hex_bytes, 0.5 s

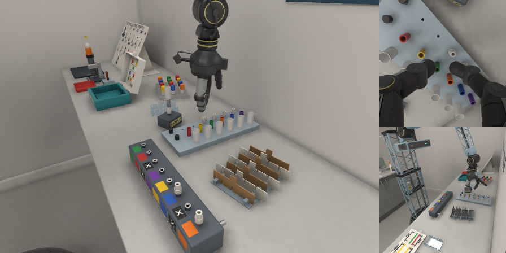R 38 325 722, -5 100 5, 28 -3 96, 19, tips 0 -23 176, 30 124 157, 0 20 178, -30 125 157. Base. Camera 434, -1 50 87, 100 2 0

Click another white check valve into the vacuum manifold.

8158E58BC7F8801800DF3800800800800800800800800800800800800800800800
